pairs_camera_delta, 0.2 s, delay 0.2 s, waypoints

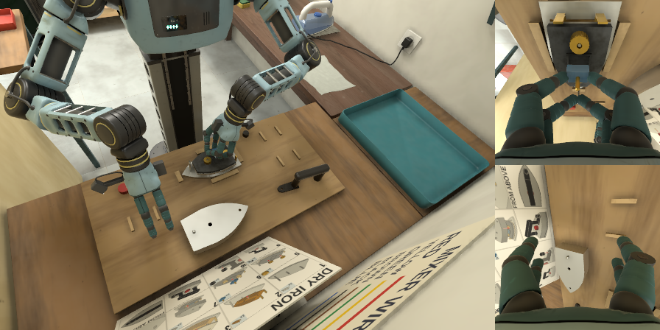R -221 110 583, 7 83 56, -51 -45 73, 112, tips 19 -64 131, 19 64 131, -19 64 131, -19 -64 131. L -106 -43 751, -49 62 61, 48 78 -41, 24, tips 19 21 130, 19 -20 131, -19 -6 126, -19 6 126. Base. Camera 1507, 13 -54 -83

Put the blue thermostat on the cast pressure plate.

R: position x=-1 y=+0 z=+0 rotation rx=+0.0 ry=-0.3 rz=-0.2 grip=-1 thumb thumb_x=+0 thumb_y=+0 thumb_z=+0 index index_x=+0 index_y=+0 index_z=+0 middle middle_x=+0 middle_y=+0 middle_z=+0 ring ring_x=+0 ring_y=+0 ring_z=+0 | L: position x=-2 y=+10 z=+12 grip=-15 thumb thumb_x=+0 thumb_y=-13 thumb_z=-4 index index_x=+0 index_y=+20 index_z=-8 middle middle_x=+0 middle_y=+6 middle_z=-2 ring ring_x=+0 ring_y=-6 ring_z=-2 | base forward=+0 left=+0 turn_left=+0.0
